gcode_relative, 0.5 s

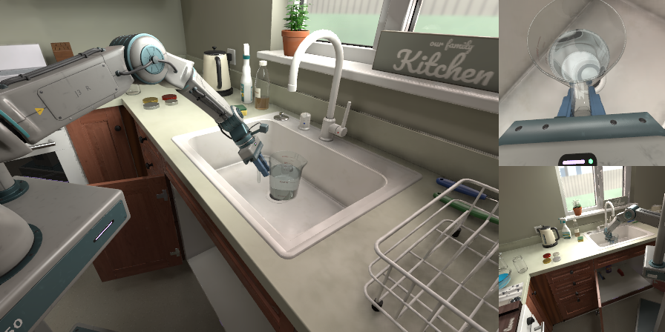R 452 582 826, 57 -4 -82, -6 -100 1, 22. Camera 541 -181 1318, -16 84 -52, 98 19 0

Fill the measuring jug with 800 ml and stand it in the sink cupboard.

G91 G1 X-0.3 Y-0.8 Z6.8 A-0.1 B0.1 C0.0 S0.0
